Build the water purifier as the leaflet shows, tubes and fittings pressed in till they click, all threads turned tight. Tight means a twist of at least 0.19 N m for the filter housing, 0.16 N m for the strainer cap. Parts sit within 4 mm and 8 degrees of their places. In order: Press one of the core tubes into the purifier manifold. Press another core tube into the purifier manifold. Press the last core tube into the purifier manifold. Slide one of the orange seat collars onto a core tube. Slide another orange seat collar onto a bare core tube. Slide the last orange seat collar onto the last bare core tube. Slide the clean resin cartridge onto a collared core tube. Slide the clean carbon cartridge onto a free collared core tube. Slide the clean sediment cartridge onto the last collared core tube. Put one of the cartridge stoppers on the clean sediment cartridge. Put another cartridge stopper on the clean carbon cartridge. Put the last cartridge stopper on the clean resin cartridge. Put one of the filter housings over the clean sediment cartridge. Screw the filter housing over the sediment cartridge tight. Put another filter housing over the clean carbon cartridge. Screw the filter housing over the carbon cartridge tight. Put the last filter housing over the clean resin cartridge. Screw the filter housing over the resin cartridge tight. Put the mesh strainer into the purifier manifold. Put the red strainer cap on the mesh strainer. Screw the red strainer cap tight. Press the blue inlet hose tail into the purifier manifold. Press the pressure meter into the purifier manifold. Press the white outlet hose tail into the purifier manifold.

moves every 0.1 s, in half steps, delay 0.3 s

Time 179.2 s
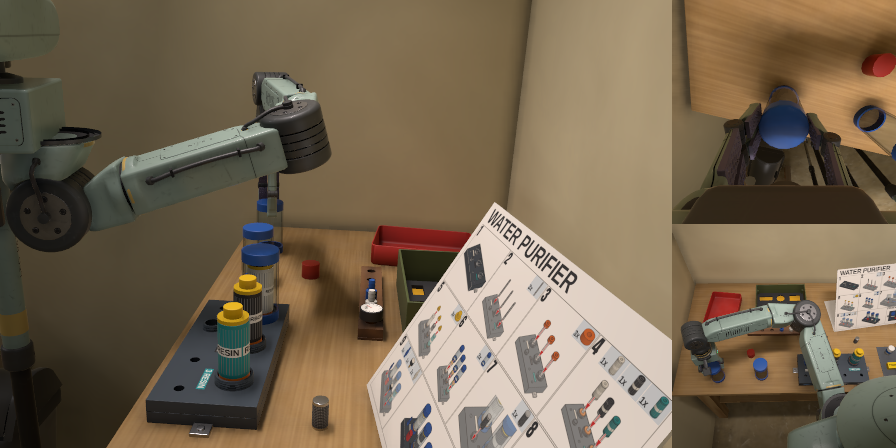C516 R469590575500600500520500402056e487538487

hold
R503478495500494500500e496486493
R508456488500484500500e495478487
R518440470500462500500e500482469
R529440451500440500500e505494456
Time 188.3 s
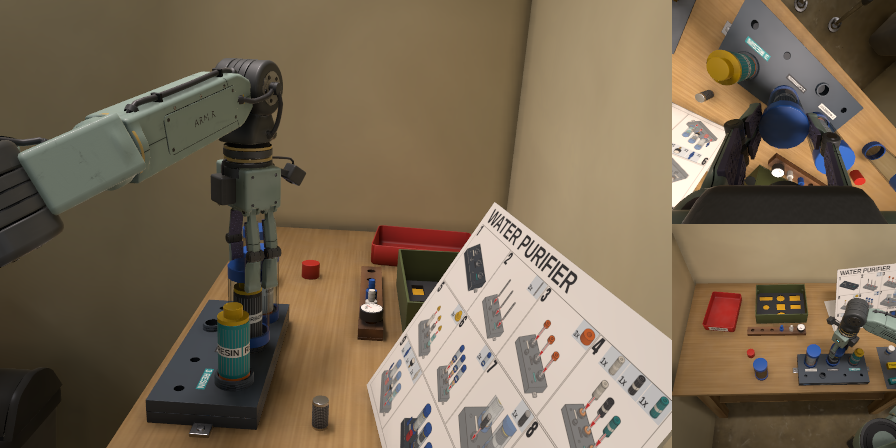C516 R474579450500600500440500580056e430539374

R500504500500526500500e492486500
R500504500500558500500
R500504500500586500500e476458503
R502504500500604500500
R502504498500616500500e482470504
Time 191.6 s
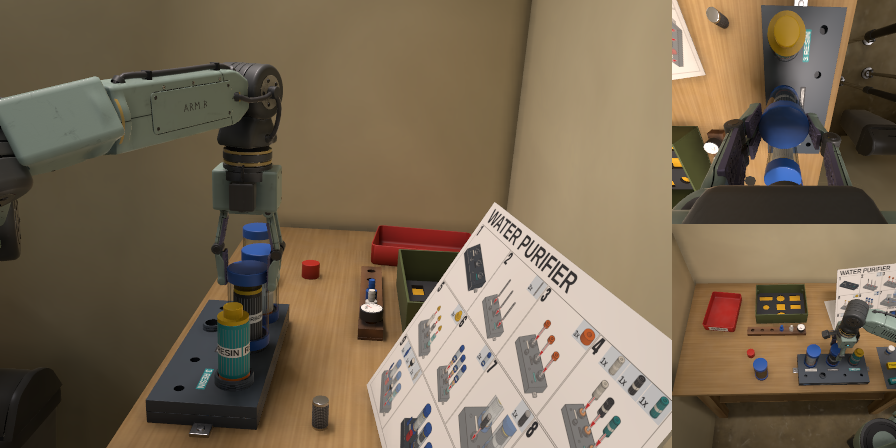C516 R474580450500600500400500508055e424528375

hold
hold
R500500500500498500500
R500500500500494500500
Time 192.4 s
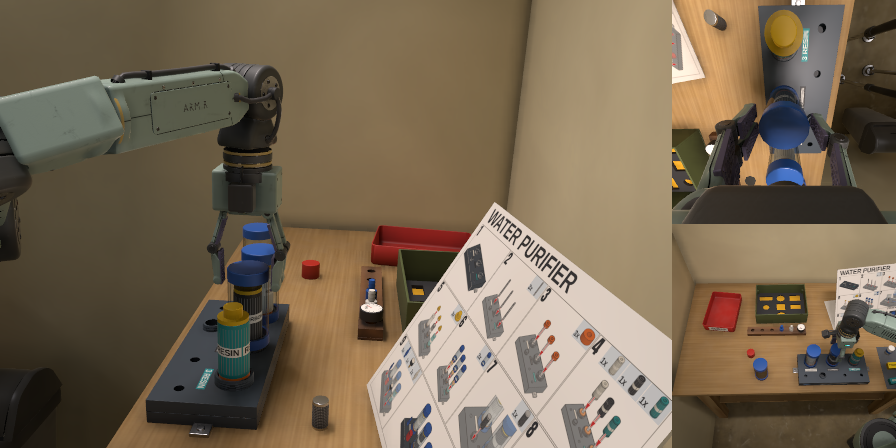C516 R474580450500600500400500507068e424528375

R500502500500384500500e522544498
R500502500500380500500e508516500
R500500500498382500500e500494502
R500498500498384500500e502500500
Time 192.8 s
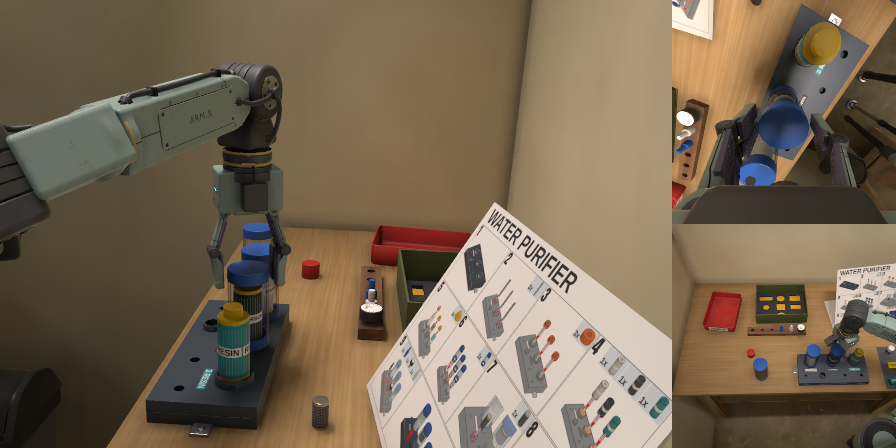C516 R474580450500600500416500445068e430539374

R500500500500382500500e498496500
R500500500500382500500e500500500
R500500500500382500500e498496500
R500500500500380500500e498496500
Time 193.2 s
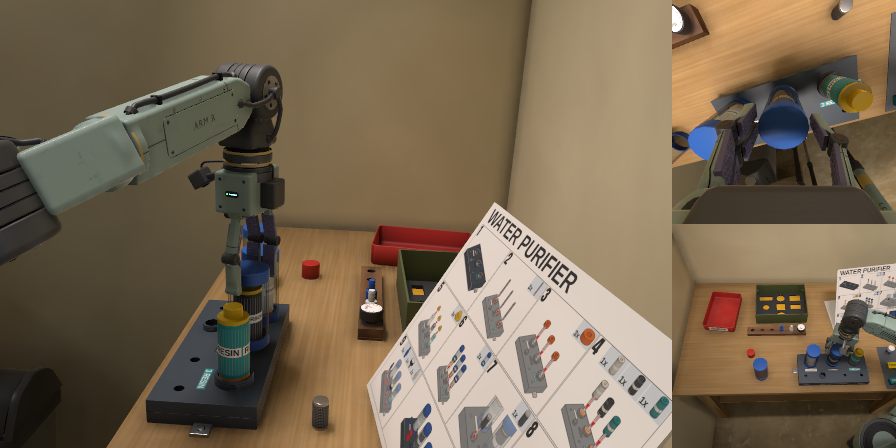C516 R474580450500600500485500401068e430539374

R500500500500380500500e500500500
R500500500500384500500e502504500
R500500500500384500500e504508499
R500500500500384500500e500500500
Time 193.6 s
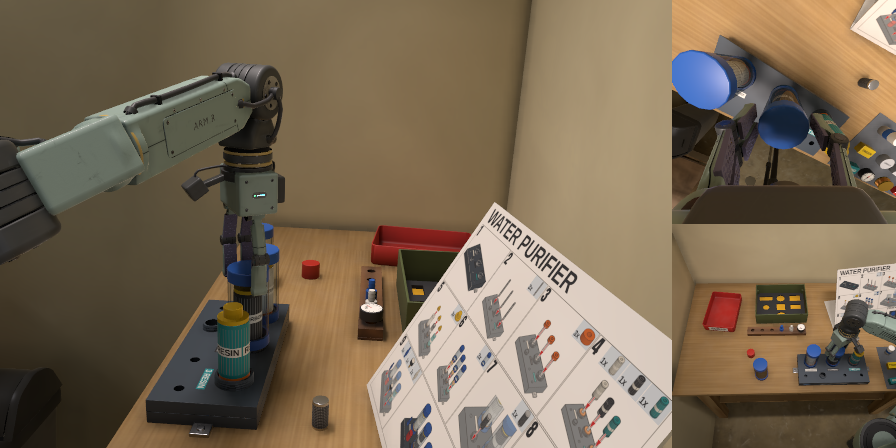C516 R474580450500600500564500423068e430538374

R500500500500382500500e500500500
R500500500500380500500e498496500
R500500500500382500500e498496500
R500500500500382500500e500500500
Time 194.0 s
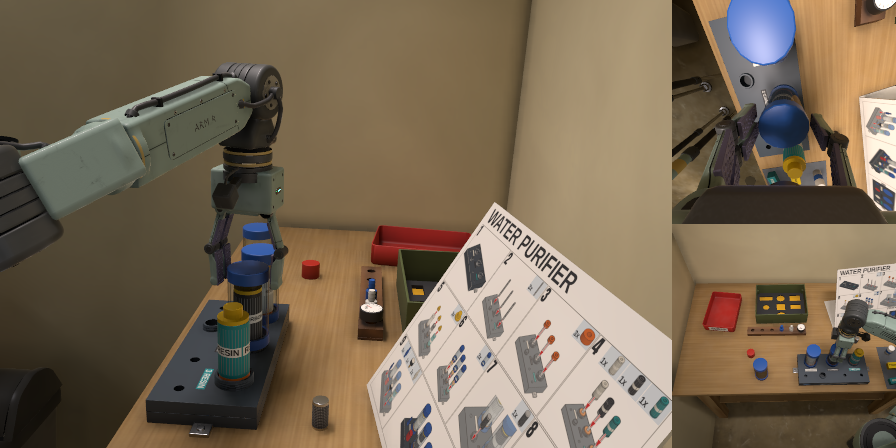C516 R474580450500600500600500495068e430539374

R500500500500384500500e498496500
R500500500500380500500e500500500
R500500500500382500500e498498498
R500500500500380500500e498496498
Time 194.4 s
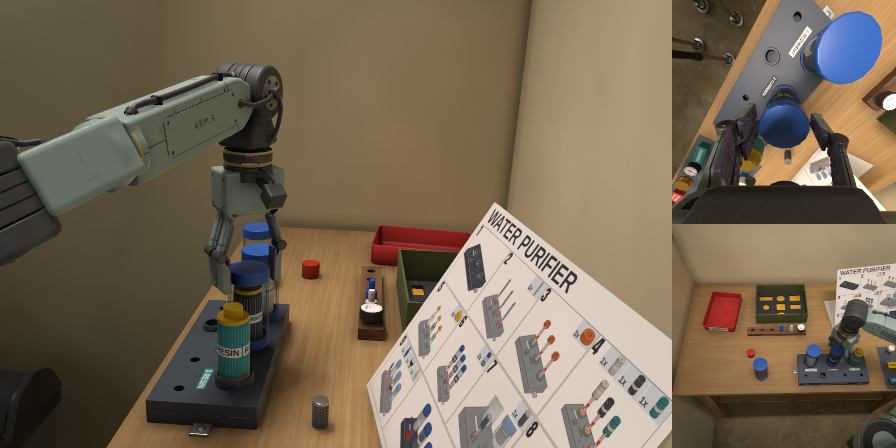C516 R474580450500600500570500571068e430539374

R500500500500384500500e500502498
R500498500500386500500e512524500
R500500500500400500500e508518498
R500500500500422500460e500500500
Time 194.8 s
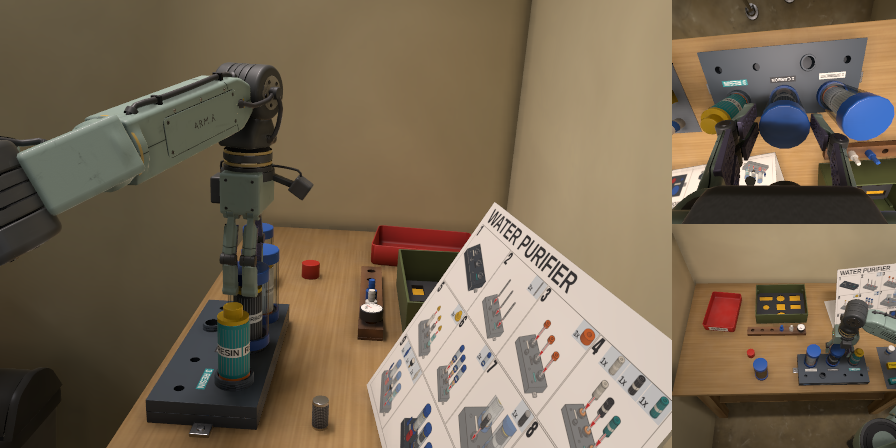C516 R474580450500600500494500600068e430538374

R500500500500456500460
R500500500500484500460
R500500500500498500460
R500500500500500500460
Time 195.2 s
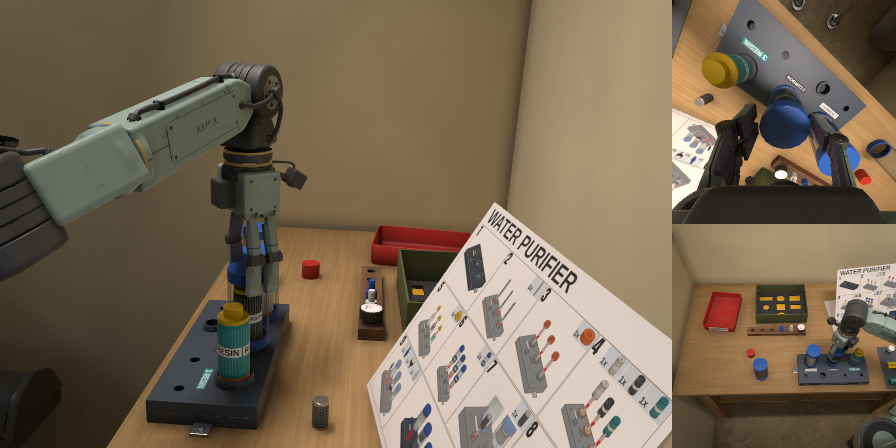C516 R474580450500600500439500579067e431540374

R500500500500500500490
R500500500500500500490
R500500500500500500490
R500500500500506500500
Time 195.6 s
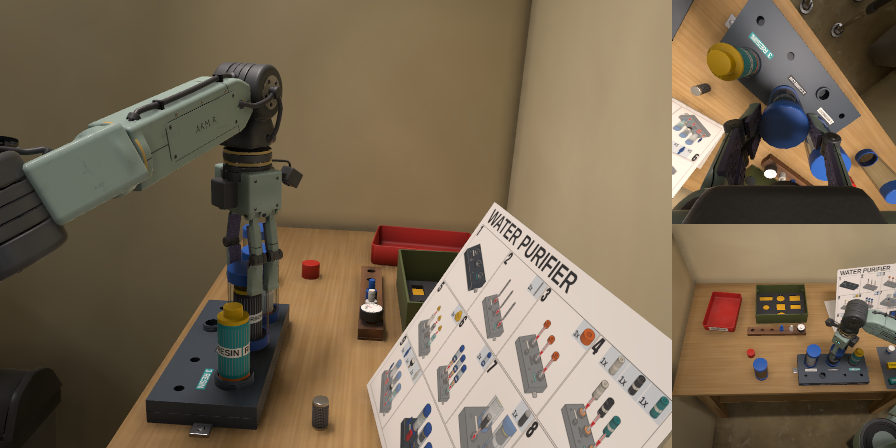C516 R474580450500600500433500574056e431541374

R500500500500528500500e490482500
R500500500500556500500
R500500500500584500500e478456502
R500500498500606500500e473446506
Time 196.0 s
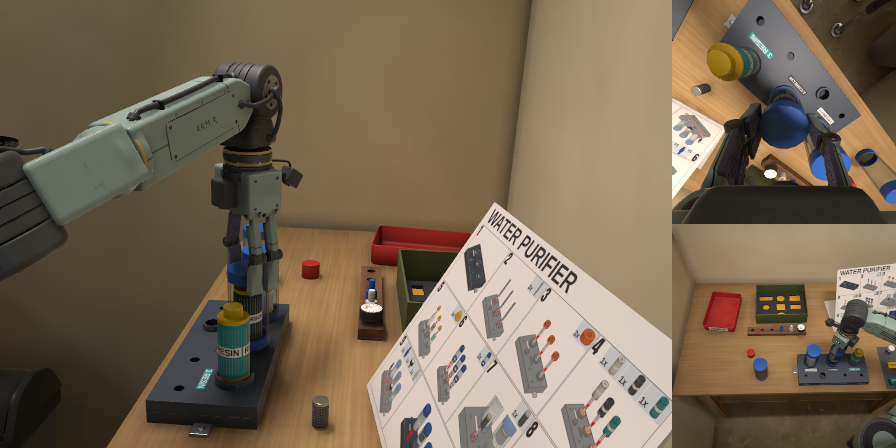C516 R474580450500600500436500577056e430539374

R500500498500614500500e480464504
R500500498500620500500e489478504
R502500498500620500500e498496500
R500500498500618500500e504508499
